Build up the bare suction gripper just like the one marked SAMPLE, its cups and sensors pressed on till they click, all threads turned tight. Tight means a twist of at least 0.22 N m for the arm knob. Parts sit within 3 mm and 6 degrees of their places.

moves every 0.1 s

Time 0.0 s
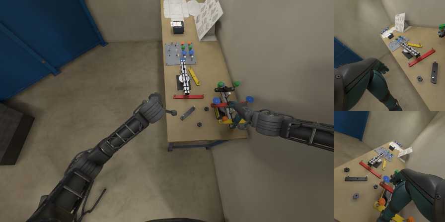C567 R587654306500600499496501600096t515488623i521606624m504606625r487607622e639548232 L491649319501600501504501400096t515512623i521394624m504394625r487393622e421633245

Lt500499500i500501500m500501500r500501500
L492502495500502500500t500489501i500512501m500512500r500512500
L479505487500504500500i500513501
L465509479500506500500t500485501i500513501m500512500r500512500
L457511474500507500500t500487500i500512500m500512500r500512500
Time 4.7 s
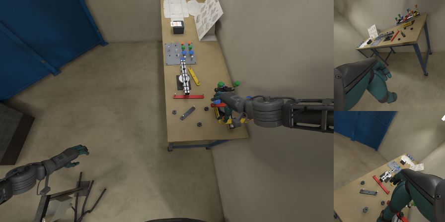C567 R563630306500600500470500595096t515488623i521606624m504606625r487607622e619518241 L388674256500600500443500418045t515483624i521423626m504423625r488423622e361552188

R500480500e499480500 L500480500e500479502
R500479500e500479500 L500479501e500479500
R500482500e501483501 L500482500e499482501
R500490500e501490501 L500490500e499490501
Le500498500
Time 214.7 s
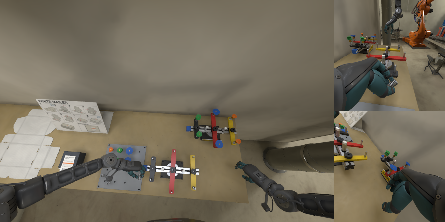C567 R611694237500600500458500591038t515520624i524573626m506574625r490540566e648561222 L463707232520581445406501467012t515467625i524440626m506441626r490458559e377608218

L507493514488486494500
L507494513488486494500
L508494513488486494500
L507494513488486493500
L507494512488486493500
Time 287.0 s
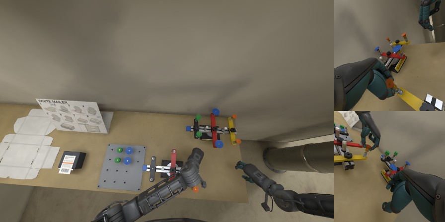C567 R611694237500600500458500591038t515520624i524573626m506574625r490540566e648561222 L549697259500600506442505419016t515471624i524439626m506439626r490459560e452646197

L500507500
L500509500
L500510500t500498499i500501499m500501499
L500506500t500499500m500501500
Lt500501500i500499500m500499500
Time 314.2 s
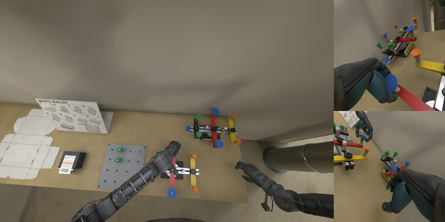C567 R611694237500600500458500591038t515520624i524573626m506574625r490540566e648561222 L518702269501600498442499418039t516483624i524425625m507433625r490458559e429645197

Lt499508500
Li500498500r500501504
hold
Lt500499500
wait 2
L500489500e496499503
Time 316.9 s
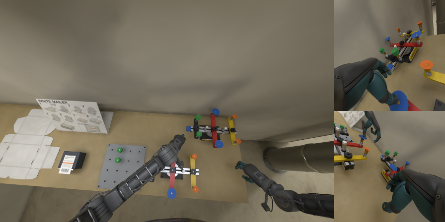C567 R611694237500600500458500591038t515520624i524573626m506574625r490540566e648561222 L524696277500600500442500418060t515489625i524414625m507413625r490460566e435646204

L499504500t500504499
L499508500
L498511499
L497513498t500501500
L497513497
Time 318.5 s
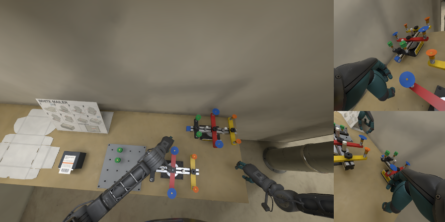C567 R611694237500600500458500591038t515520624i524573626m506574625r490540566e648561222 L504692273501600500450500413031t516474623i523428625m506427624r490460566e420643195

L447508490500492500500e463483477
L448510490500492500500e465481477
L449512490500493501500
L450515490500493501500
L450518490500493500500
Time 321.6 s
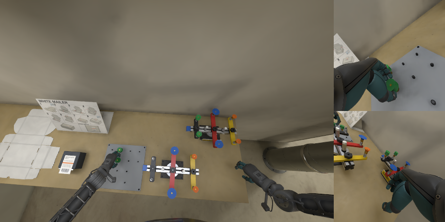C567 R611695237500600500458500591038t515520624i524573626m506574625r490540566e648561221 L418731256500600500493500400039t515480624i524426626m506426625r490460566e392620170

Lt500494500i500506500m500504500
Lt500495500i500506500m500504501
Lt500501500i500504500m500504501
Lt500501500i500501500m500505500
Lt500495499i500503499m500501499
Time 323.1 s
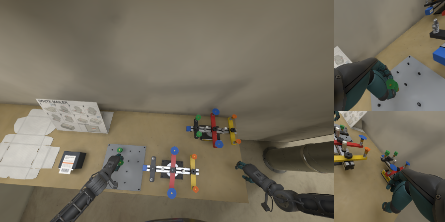C567 R611695237500600500458500591038t515520624i524573626m506574625r490540566e648561221 L427719251500600500485500401027t515474624i524433625m507432625r490460559e389614165

L544475481500511500500
L544475480500511500500r499499498e497492493
L544474480500511500500e497493496
L543474481500511500500e498495497
L544474481500510500500r500499499e501498497
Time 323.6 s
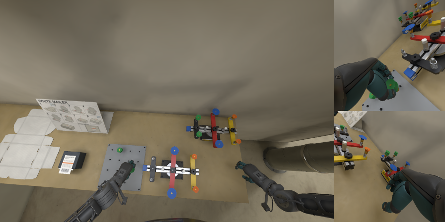C567 R611694237500600500458500591038t515520624i524573626m506574625r490540566e648561222 L453703240499600501464500407027t515475624i524433625m507432625r489458556e388610161

L545475481500511500500e503501497
L545474481500511499500
L544475481499511499500
L542477481499510500500
L539482483500510500500
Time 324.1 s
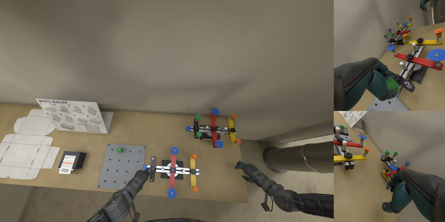C567 R611695237500600500458500591038t515520624i524573626m506574625r490540566e648561221 L476690229499600501447500415027t515475624i524433625m507432625r490457555e392612159

L529493488500507499500
L516503494500504499500
L506505497
hold
hold
hold
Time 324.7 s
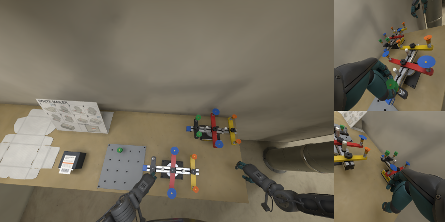C567 R611695237500600500458500591038t515520624i524573626m506574625r490540566e648561221 L482690227500600501442501419027t515475624i524433625m507432625r490457555e396615158

hold
L500504500
L500507500501500501500
L500508500
L500508500
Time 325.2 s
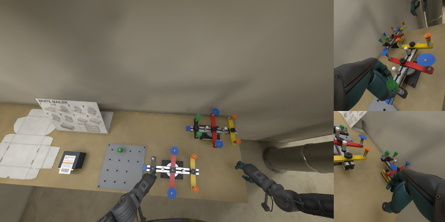C567 R611695237500600500458500591038t515520624i524573626m506574625r490540566e648561221 L482693227499600502442501419027t515475624i524433625m507432625r490457555e397616158

L499509500
L500509500t501491498i499505499m499504499
Lt500497500i500502500m500501500
Lt500501500i500499500m500499500
Lt500503500i500497500m501497500
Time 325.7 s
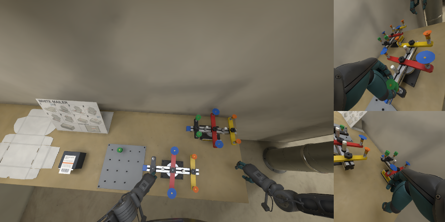C567 R611695237500600500458500591038t515520624i524573626m506574625r490540566e648561221 L482696227499600502442501419029t515476625i524432626m507431625r490457555e398617158

Lt500505500i500495500m500495500
Lt500506500i500492500m500494500r500502505
Lt500504500i500495500m500496500r500501505
Lm500498500r500501505
Lr500501506
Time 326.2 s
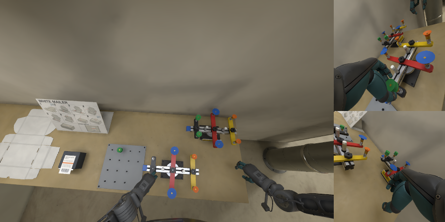C567 R611695237500600500458500591038t515520624i524573626m506574625r490540566e648561221 L482696227499600502442501419041t515481624i524425626m507425625r490459561e398617158

hold
Lr500501504
hold
Lr500500501
L500499501
L502492503
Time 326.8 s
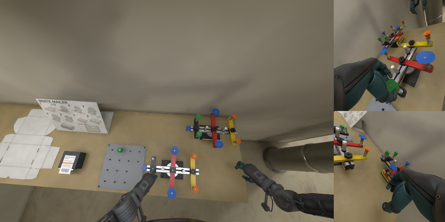C567 R611695237500600500458500591038t515520624i524573626m506574625r490540566e648561221 L482696227499600502442501419041t515482624i524425626m507425625r490460566e398617158

L505486507
L509490513499500500500
L511498518498500499500
L508505513
L501509504
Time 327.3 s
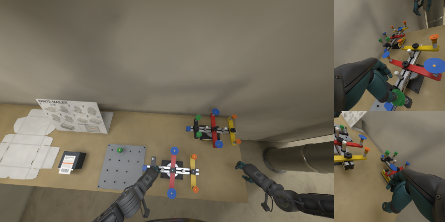C567 R611695237500600500458500591038t515520624i524573626m506574625r490540566e648561221 L486693233500600500442500419041t515482624i524425626m507425625r490460566e400622162

L498510498
L497513498t500499500
L497513498
hold
hold
Lt499499501
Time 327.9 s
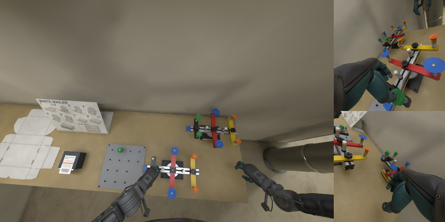C567 R611695237500600500458500591038t515520624i524573626m506574625r490540566e648561221 L486694233500600498442499419041t515482624i524425626m507425625r490460566e400622163

L497510499t500500501i500501500
L497500501t500496500i499503499m499502499r500500499
L493491505502498500500t500491499i499505499m499505499r500500497
L479489514502495500500t499501500i500499500m500501500r500500501
L463494521501492500500m500499501r500500501e478486507
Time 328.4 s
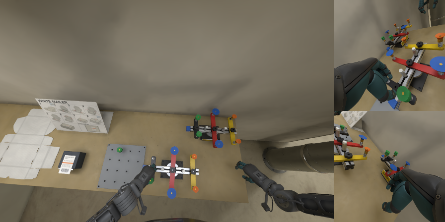C567 R611694236500600500458500591038t515520624i524573626m506574625r490540566e648561222 L480691237499600499446499416034t515477624i523427625m506428625r490460565e398621163

L455507525501490500500e478486510
L455517526501489500500i500499500
L455523526501490500500
L454523526501490500500
L454523526500490500500
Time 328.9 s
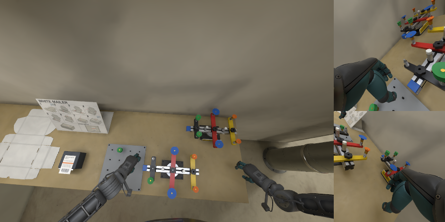C567 R611694237500600500458500591038t515520624i524573626m506574625r490540566e648561222 L456701250500600500463500407040t515481624i524425625m506426625r490460566e389615168

L455523525500490500500
L455523525500490500500
L455523525500489500500
L455523526501489501500
L456523525501490501500
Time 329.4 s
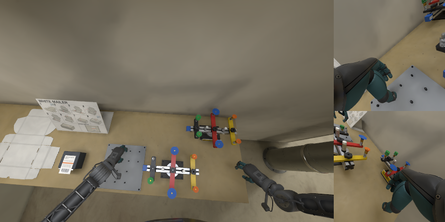C567 R611694237500600500458500591038t515520624i524573626m506574625r490540566e648561222 L432713264500600500481500402040t515481624i524425625m506426625r490460566e387617173

L457522524500490500500
L459521523500491500500
L471520517500493500500
L484518509
L494511503
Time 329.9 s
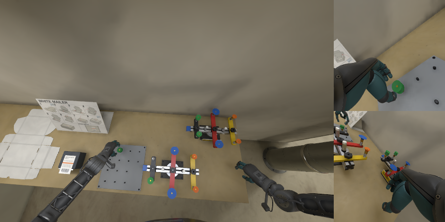C567 R611694237500600500458500591038t515520624i524573626m506574625r490540566e648561222 L417723273500600499493500400040t515481624i524425625m506426625r490460566e388621181

L498504500500499501500
L500500500
hold
hold
hold
hold
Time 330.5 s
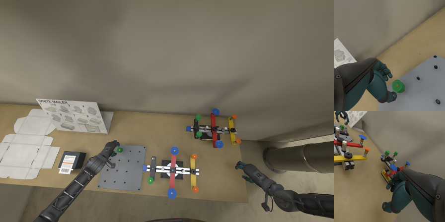C567 R611695237500600500458500591038t515520624i524573626m506574625r490540566e648561222 L416724273500600500493500400040t515481624i524425625m506426625r490460566e389622180

L505508500501501500500
L509515500
L509516500
L503511500
L499506500
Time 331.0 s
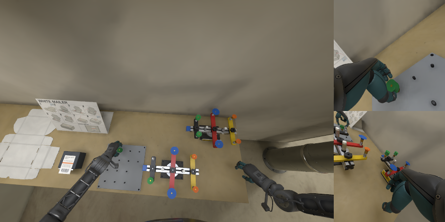C567 R611694237500600500458500591038t515520624i524573626m506574625r490540566e648561222 L419729273500600500493500400040t515481624i524425625m506426625r490460566e393626181

hold
hold
Lt500495500i500505500m500505500
hold
Li500505500m500505500
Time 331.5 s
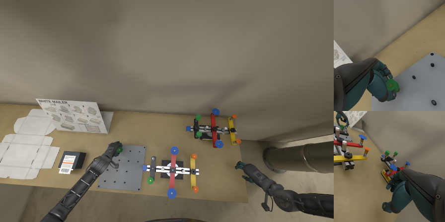C567 R611695237500600500458500591038t515520624i524573626m506574625r490540566e648561222 L419730273500600500493500400032t515477624i524430625m506430625r490460566e394626181

Lt500497500i500505500m500505500
Lt500497500i500505500m500505500
Lt500502500i500505500m500501500
Lt500498500i500501500m500501499
L500501499t501492498i499502499m500503498r500500499
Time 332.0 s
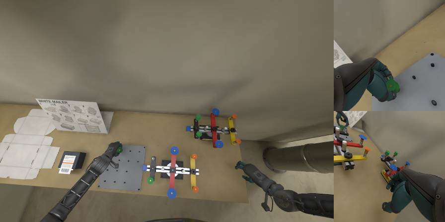C567 R611695237500600500458500591038t515520624i524573626m506574625r490540566e648561222 L419730273500600501493500400030t515478624i524433626m506433625r490460566e394626181

Lt501486498i499503499m500505498r500500497
hold
L500498500t501489498i500506499m500506499r500500497
L500490500m500506498r500500497
L502481500m500507498
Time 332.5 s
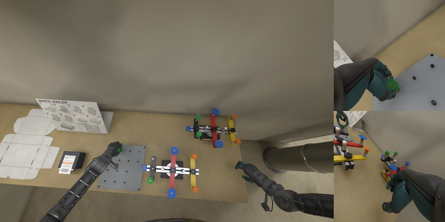C567 R611694237500600500458500591038t515520624i524573626m506574625r490540566e648561222 L419727273500600501493501400027t515475624i524433626m506433625r490460561e393626181

L513477497500503499500r500499497
L526476494500506499500e489489497
L536476491500509500500r500499497e492491497
L541475489500511500500
L545474488500511500500
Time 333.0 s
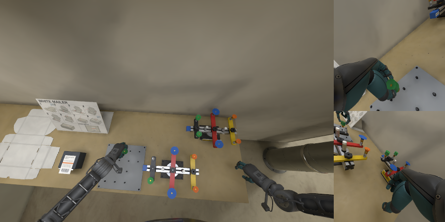C567 R611695237500600500458500591038t515520624i524573626m506574625r490540566e648561221 L435714269500600501479501402027t515476624i524434626m506433625r490459557e389621178

L545474489500511500500r500499498
L545474489500511500500
L544474489499511500500
L544474489499511500500
L544474489500511499500
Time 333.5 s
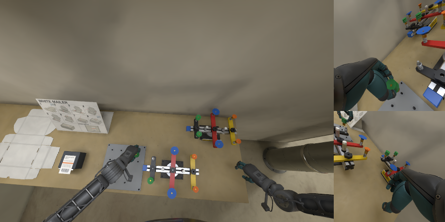C567 R611695237500600500458500591038t515520624i524573626m506574625r490540566e648561221 L459700262499600500460500409027t515476624i524434626m506433625r490458556e389621178

L544474488500511499500
L544474489500511500500
L543477490500510500500
L540482490500509500500
L528493492499507499500
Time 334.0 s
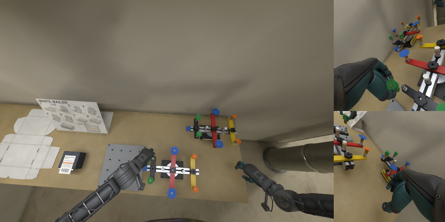C567 R611695236500600500458500591038t515520624i524573626m506574625r490540566e648561221 L481689257500600501444501417027t515476624i524434626m506433625r490458556e395627181

L516503496499504499500
L506505499500502500500
hold
L500500500
hold
hold
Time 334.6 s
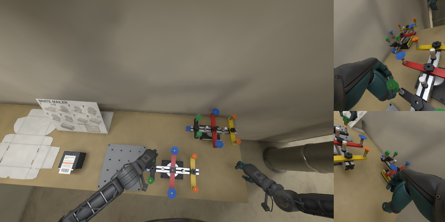C567 R611695237500600500458500591038t515520624i524573626m506574625r490540566e648561221 L483690256500600500442500419027t515476624i524434626m506433625r490458556e397629182

L501504502501500500500
L501507503501500501500
L501508502
L500508501
L500508500
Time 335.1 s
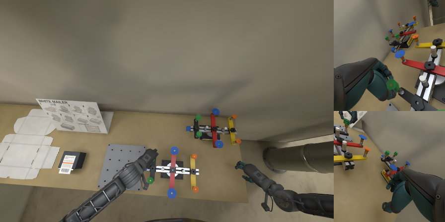C567 R611695237500600500458500591038t515520624i524573626m506574625r490540566e648561221 L484694257499600501441501419027t515476624i524434626m506433625r490458556e399630182

L500509500t501491498i499504499m500504499r500499500
L500506500t500497500i500501500m500501500r500499500
L500502500t500501500i500499500m500499500r500501500
Lt500503500i500497500m500497500r500501500
Lt500505500i500495500m500495500
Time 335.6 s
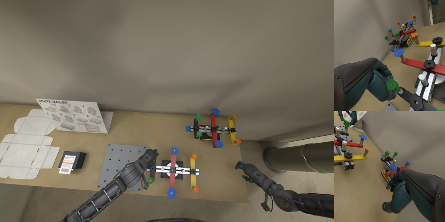C567 R611695237500600500458500591038t515520624i524573626m506574625r490540566e648561221 L484696257499600501442501419032t515478625i524431626m506431626r490458556e399631182

Lt500507500i500492500m500492500r500501504
Lt500503500i500494500m500494500r500501505
Lm500497500r500501505
Lr500501506
Lt500499500r500501505
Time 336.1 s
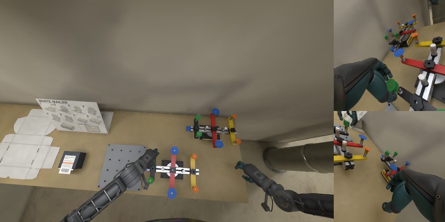C567 R611695237500600500458500591038t515520624i524573626m506574625r490540566e648561221 L484696257499600501442501419042t515482625i524425626m506425626r490460563e399631182

hold
Lr500500502
Li499501500
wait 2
L502492504
L505486508
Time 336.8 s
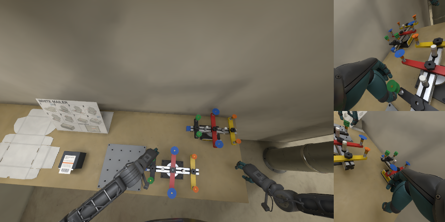C567 R611695236500600500458500591038t515520624i524573626m506574625r490540566e648561222 L484694258499600501441501419041t515481625i523426626m506425626r490460566e399631182

L509489513499500499500
L511498515
L507505511
L503508503
L499510498
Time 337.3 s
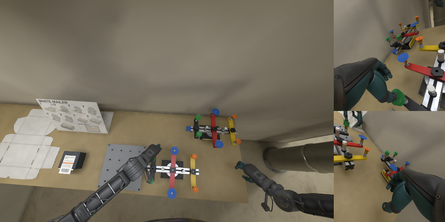C567 R611695237500600500458500591038t515520624i524573626m506574625r490540566e648561221 L488693263500600500442500419042t515482624i523426626m506425626r490460566e403634186

L498513497
L498513497500500500500t500499500
hold
hold
L498501498t500498501e495498500
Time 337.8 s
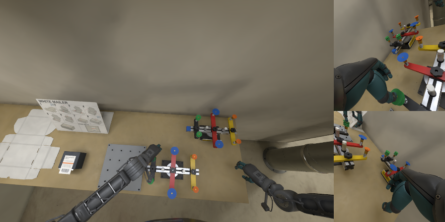C567 R611695237500600500458500591038t515520624i524573626m506574625r490540566e648561221 L488694262500600499441499419041t515481624i523426626m506425626r490460566e403634187

L495491499
L481486501501499499500
L464486501t500501500
L454489500501499500500
L451491499501498500500
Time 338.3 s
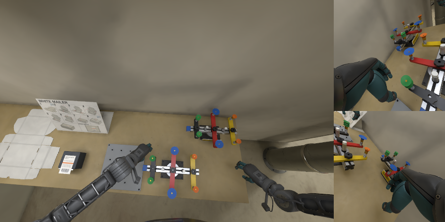C567 R611694237500600500458500591038t515520624i524573626m506574625r490540566e648560222 L472688262500600500443500418041t515481625i523426626m506425626r490460566e391625186

L451494499
L450496500500499500500
L450496500500499500500
L450496500500498500500
L450497500
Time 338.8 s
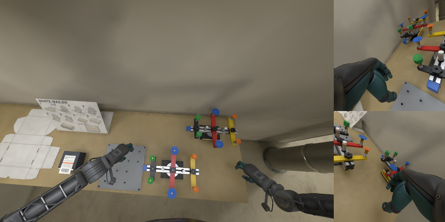C567 R611694237500600500458500591038t515520624i524573626m506574625r490540566e648561222 L446686262500600500445500416041t515481625i523426626m506425626r490460566e372601187

L452497500500499500500
L461497500500499500500
L473498500
L486499500
hold
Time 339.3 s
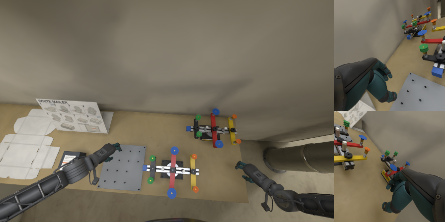C567 R611694237500600500458500591038t515520624i524573626m506574625r490540566e648561222 L430684262500600500446500416041t515481625i523426626m506425626r490460566e365581193

hold
hold
L500500500
hold
hold
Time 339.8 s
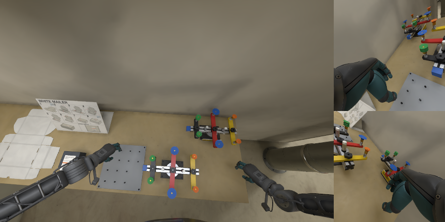C567 R611694237500600500458500591038t515520624i524573626m506574625r490540566e648561222 L430685262500600500446500416041t515481625i523426626m506425626r490460566e364581193

hold
hold
hold
hold
hold
